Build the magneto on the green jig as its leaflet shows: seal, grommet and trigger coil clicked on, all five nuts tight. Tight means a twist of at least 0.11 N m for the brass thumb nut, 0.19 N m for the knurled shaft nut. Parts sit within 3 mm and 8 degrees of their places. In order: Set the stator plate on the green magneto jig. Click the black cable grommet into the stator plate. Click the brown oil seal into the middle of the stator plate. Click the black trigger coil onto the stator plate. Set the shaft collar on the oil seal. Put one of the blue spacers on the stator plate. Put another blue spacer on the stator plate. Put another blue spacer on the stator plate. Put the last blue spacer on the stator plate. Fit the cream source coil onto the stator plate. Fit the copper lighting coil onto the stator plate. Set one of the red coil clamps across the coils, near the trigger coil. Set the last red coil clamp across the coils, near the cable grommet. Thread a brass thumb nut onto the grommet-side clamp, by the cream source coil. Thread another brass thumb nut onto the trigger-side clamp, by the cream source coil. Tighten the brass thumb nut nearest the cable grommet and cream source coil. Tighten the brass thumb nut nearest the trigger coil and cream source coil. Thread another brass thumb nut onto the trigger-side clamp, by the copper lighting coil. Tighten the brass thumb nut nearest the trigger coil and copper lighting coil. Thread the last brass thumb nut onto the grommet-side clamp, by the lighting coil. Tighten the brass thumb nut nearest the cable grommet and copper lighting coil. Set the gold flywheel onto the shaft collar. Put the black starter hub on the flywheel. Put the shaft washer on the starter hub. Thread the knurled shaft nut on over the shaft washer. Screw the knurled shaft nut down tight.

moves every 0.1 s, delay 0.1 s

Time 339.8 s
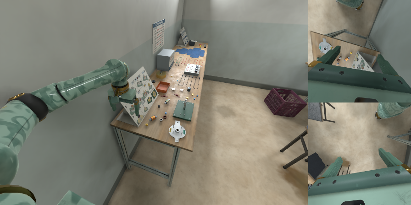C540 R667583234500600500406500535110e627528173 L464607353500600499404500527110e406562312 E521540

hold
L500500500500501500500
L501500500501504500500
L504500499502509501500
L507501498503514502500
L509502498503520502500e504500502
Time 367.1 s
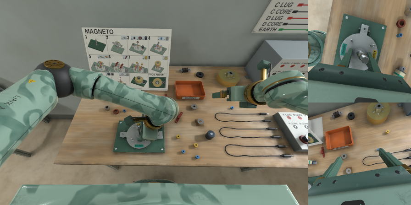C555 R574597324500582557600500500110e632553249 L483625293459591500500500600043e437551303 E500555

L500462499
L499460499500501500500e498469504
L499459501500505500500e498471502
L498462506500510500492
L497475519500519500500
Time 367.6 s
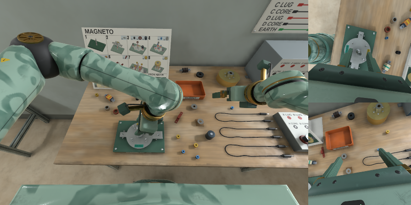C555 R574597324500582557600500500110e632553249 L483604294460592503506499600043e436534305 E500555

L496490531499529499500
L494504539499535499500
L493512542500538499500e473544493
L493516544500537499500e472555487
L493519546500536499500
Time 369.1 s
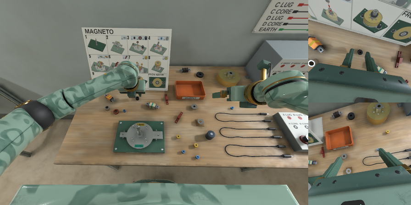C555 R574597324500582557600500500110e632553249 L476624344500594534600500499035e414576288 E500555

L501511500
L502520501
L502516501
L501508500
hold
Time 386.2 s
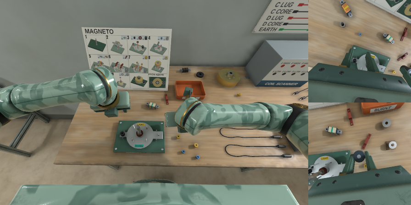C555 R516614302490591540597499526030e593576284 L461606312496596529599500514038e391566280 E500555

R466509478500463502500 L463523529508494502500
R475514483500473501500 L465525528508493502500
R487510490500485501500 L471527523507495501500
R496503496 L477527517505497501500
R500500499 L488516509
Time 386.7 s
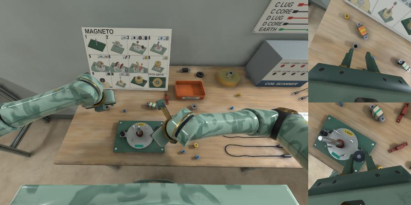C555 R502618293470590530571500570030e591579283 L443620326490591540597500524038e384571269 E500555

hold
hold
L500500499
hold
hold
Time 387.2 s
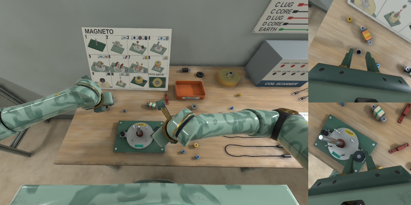C555 R502618293470590530571500570030e590579283 L441623328489591541597500524038e384571268 E500555

R501502499 L499512501
R502506499 L499523502
R502509499 L500519501
R501509499 L500510499
R501506499 L500504499
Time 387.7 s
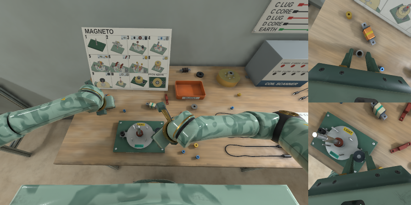C555 R503621293470590531571500570030e591580282 L440631328489591541597500524038e385574267 E500555

R501506499499500499500
hold
L501500500500500500462
hold
hold
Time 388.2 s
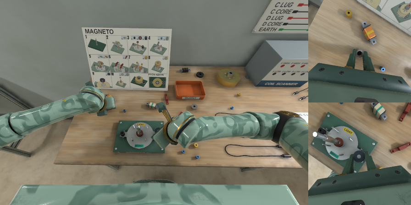C555 R503621293470590531571500570030e592580282 L441631328489591541597500524021e385574267 E500555

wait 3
R501510499
R501513499
hold
hold
R501509499
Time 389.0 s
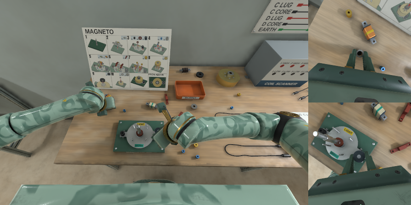C555 R503621294469590532571500570030e592580282 L441631328489591541597500524021e385574267 E500555

R500505499
R500500499
R500497499
R500495500
hold
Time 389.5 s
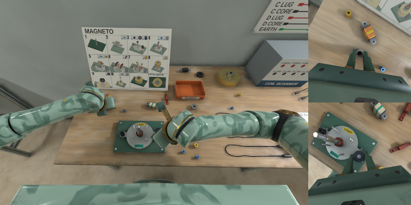C555 R503620293470591530571500570030e591579282 L440631328489591541597500524021e385574267 E500555

hold
hold
R500493500
R500488500
R500491499
hold
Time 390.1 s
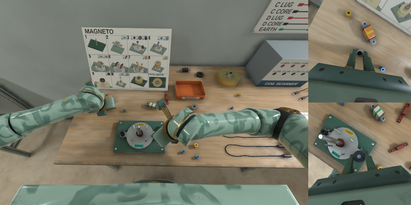C555 R503617293470591530571500570030e591577284 L441631328489591541597500524021e385574267 E500555

hold
hold
R500503500
R500507500
R500510499
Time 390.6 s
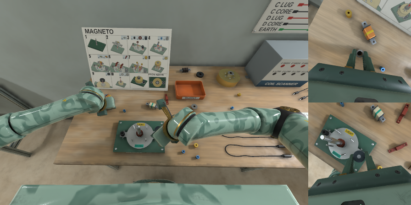C555 R503618293470591530571500570030e591578283 L441631328489591541597500524021e385574267 E500555

R500510499
R500506499
hold
hold
R501503500
R501506500
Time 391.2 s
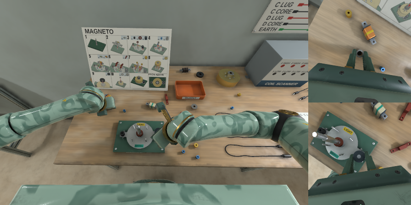C555 R503621293470591530571500570030e591580282 L441631328489591541597500524021e385574267 E500555

R500508500
R500507500
R500507500
hold
R500506500
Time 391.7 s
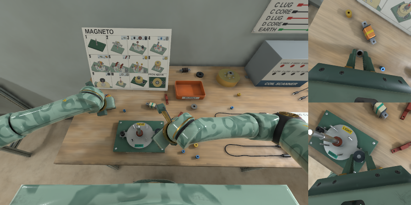C555 R503623293470590531571500570030e592581281 L441631328489591541597500524021e385574267 E500555

hold
R500505500
R500501500e499502498
R500497500
R500496500
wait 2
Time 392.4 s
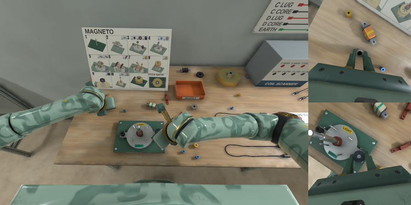C555 R503622293471591530571500570030e591581281 L441631328489591541597500524021e385574267 E500555

hold
R499500500
R499501500500500501512
R500501500
hold
hold
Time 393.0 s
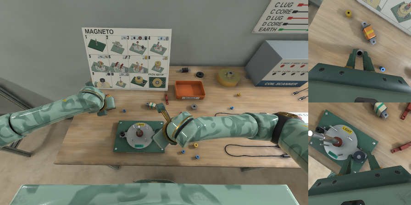C555 R503623293470591530571500570042e591581281 L441631328489591541597500524021e386574267 E500555

R500497499 L500496499500499500500
R501482500500501500500 L503482497500495500500
R505466502500502500486 L507467494500490500500
R520466508500504500500 L515463487500486500500
R536473514500507500500 L524464480499483500500
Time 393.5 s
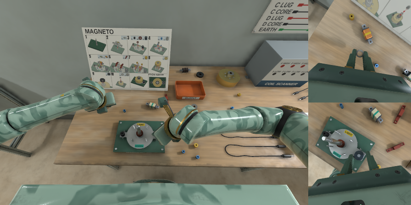C555 R507612295471591531574500568028e595574284 L444620325485591539593499538021e388573271 E500555

R546484518500509500500 L531469476499479500500
R550494519500509500500e543484475 L535473474499477500500e533475545
R551500520500509500500e542487468 L537476473499479500500e535450552
R552503520500508499500 L536478471499479500500e541438549
R551505519500507499500 L535480469499478500500
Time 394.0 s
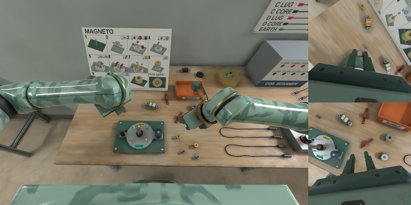C555 R534608305477591535584500555028e617564271 L462605311471591530571499571021e406554294 E500555

R551506519501507500500 L535481468499478500500
R551506519501507500500 L534484470498476500500
R551505520500507500500 L533488471498474500500
R550505520500507500500 L530498474499478500500
R550505519501507500500 L524507479500485500500e533499503
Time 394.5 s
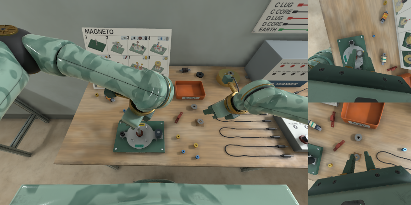C555 R562612317481591538590500543028e630554254 L480599296460590514534500594021e433534305 E500555

R550506518500507500500 L513506488500492499500
R550507519500508499500 L504502496
R549509520500509499500
R548513518500509500500
R541519515501507500500
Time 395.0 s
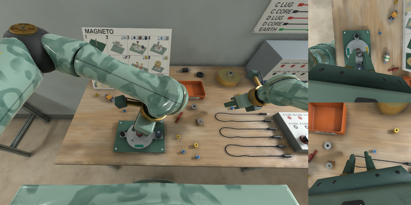C555 R589617328487591540596501529028e634548247 L484600293460591512527500596021e437535305 E500555

R530521511501504499500
R515513505
R504505501500501500500
hold
hold
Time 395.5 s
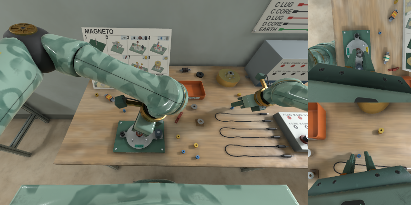C555 R598623331489591541597500525028e634550247 L484600293460591512527500596021e437535305 E500555

R499499499
hold
R499505499 L499501500
R497515499 L499505501
R496518499 L499509502
R498511500 L499513502
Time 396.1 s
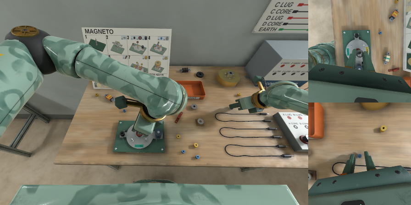C555 R596628331489591540597501525028e633552248 L483603293460591512527500596021e437537305 E500555

R500504500500500499472 L499514500
L500512499500500500500
L500508499
R500500500
hold
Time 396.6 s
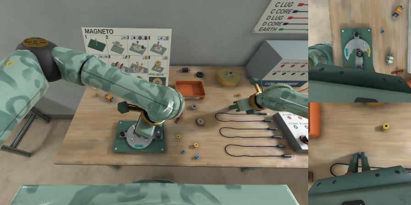C555 R597630331490591540597500525011e633553248 L483608293459591511527500596021e437542304 E500555

hold
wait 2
L500513500
L500526500e500527496
L500526500
L500520500
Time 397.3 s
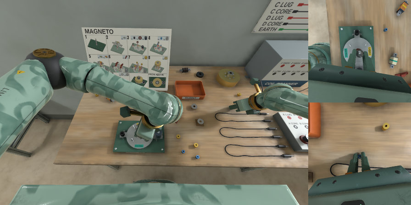C555 R597630331490591540597500525011e633553248 L483617293459591511527500596021e437550303 E500555

L500510500
hold
hold
L500500500500499500511
hold
hold
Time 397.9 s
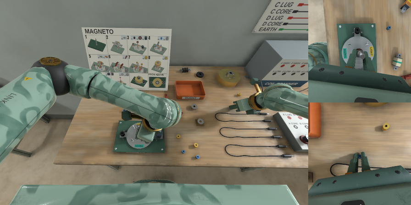C555 R597630331490591540597500525011e633553248 L483619293459590511527500596032e437552303 E500555

L500500499
R496490498501498500500 L500491499
R490473496500495500500 L500475499
R481466492500492500500 L499462499500502500500e499469505
R468472486500488500500 L499458500500504500500
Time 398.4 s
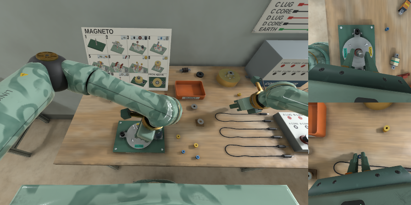C555 R595624330489591541596500528011e633551247 L483614293459591511527500596032e437547304 E500555

R458481483499486501500 L496466505500514500497
R453487481499485501500 L490480515500530500500
R450491480500485500500 L485494522500542501500e465522495
R448494479500486500500 L483505524501547501500e455537489
R453496481499488501500 L484511524502545500500e450549479
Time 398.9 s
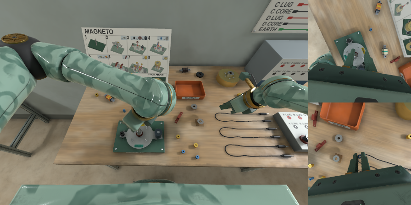C555 R569614319478591536584499554011e632552250 L479600300470591529571501571029e422546302 E500555

R459498483499489501500 L485514523502540500500
R463498484500491500500 L484516523501536501500
R464498485500491500500 L483517522501535501500
R465498486500491500500 L483516521502534501500e461526460
R466498486500492500500 L484516520502534500500e462507467
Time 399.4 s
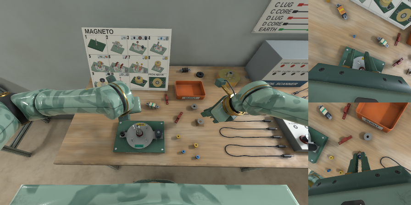C555 R548612310471591531572500569011e626559259 L471609312498591540600500505029e399571282 E500555

R462497484500491500500e483512523 L486517520501538500500
R458497483499490501500 L487519519501541500500
R454497482499489501500 L488523519501538499500
R452498480500488500500 L489527517501532499500
R450497479500487500500 L491522512501521499500
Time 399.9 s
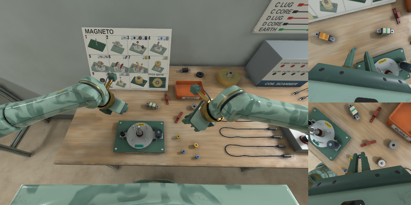C555 R525611301466591524558500582011e613567274 L463620323525591533579500438029e385570270 E500555

R450497479500486500500 L495510505500509499500
R452499479500485500500
R454501480500484501500 L500500500
R458504483500486501500
R464510485500491500500
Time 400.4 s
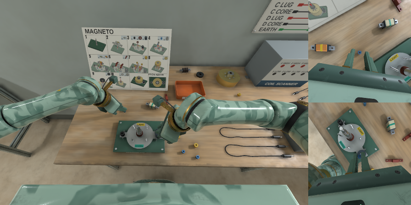C555 R498611290460591514533500595011e589574287 L462624325530591529570499428029e384570270 E500555

R476509489500496500500
R490504495500499501500
hold
hold
hold
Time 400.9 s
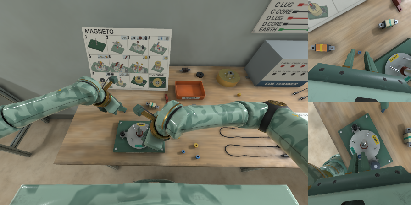C555 R489614286459591511527500596011e583577288 L462624325530591529570499428029e384570269 E500555

hold
hold
L500500499
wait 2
L500501500
R500502499 L502511500
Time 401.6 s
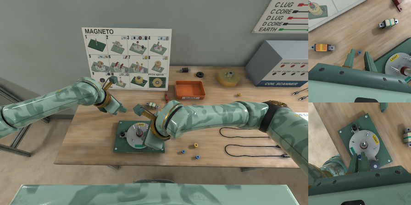C555 R490614286459591511527500596011e583577288 L462625325530591529570499428029e384570269 E500555

R500505498e499506496 L503520499
R500507499e500508495 L502516499
R500507500e500505496 L500508500
R500505499e500503497 L500502500
R500501499
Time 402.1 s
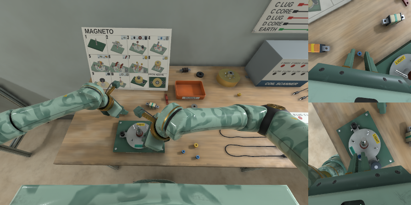C555 R490617286459591511527500596011e583579286 L462631325530591529570499428029e386573269 E500555

hold
L500500500501500500472
hold
hold
hold
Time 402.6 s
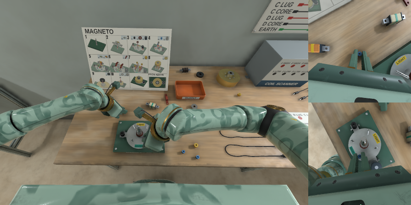C555 R490617286459591511527500596011e583579286 L462632325530590530570500428011e386573268 E500555

hold
hold
R500509499
R500518499
R500517500
R501512500
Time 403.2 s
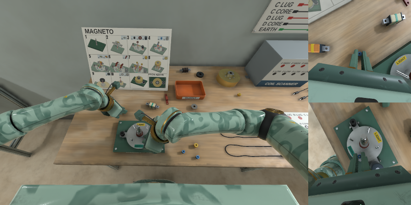C555 R489623286459591511527500596011e584582284 L462632325530591530570500428011e386573268 E500555

R501506499
hold
hold
R500503499499500499510
R500503499500500499509
hold
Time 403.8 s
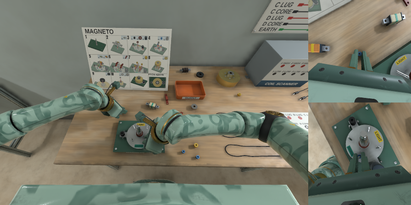C555 R490624286459591511527500596020e584583283 L462632325530591530570500428011e386574268 E500555

hold
R500490500
R500474500
R505469506499509499509
R514476515499524499500
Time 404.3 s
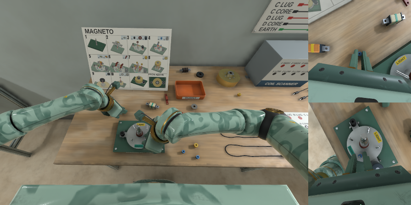C555 R490617286460591512529500596021e584578287 L462632325530590530570500428011e386573268 E500555

R521486521499536498500e503492505
R525493524499544497500e499494504
R527498528498548497500e498492506
R530501531498549498500e500490507
R532503528498549498500e500488508
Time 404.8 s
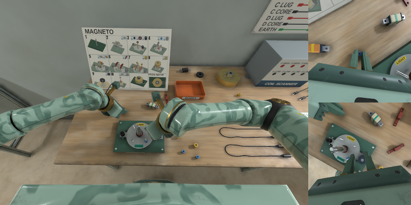C555 R503612299481593532587501549029e585573290 L462632325530590530570500428011e386574268 E500555

R532503521498549498500e499485509
R529502509498549499500
R525502497498549499500
R522503486498549500500
R520503475498550501500
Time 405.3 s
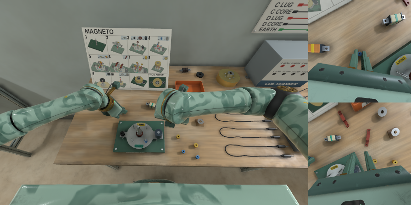C555 R517614306510594532595501468029e584566294 L462632325530590530570500428011e386574268 E500555

R517503466497549501500
R514503459497549501500e493479509
R512505459498549501500e497487505
R510506463499549502500e502493501
R508511468499545502500e507502497
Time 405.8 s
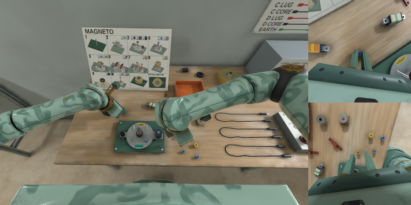C555 R526617286527596507520501402029e581553299 L462632325530590530570500428011e386574268 E500555

R507518473499537502500e510512493
R505518480499525501500
hold
R500501498
R500500500500500500500
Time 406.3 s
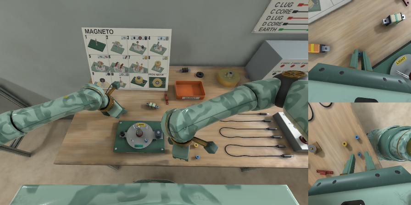C555 R529623276525597493473500404029e584557297 L462632325530590530570500428011e386574268 E500555

hold
R501506500
R501517502
R501519502
R500512501
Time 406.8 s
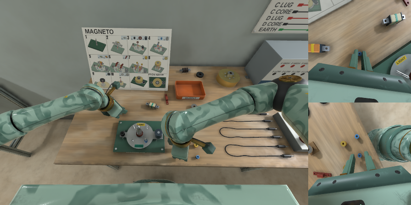C555 R529629276525596493473500404029e585562296 L462632325530591530570500428011e386574268 E500555

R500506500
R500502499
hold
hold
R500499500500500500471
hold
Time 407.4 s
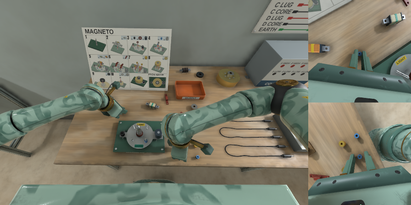C555 R529630276525597493473500404029e585563295 L462632325530590530570500428011e386574268 E500555

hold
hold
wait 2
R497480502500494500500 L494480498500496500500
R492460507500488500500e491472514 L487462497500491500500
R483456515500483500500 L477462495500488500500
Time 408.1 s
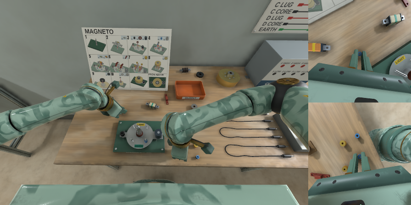C555 R528624277525597495479500402011e583556298 L460626325529590531573500432011e383570268 E500555

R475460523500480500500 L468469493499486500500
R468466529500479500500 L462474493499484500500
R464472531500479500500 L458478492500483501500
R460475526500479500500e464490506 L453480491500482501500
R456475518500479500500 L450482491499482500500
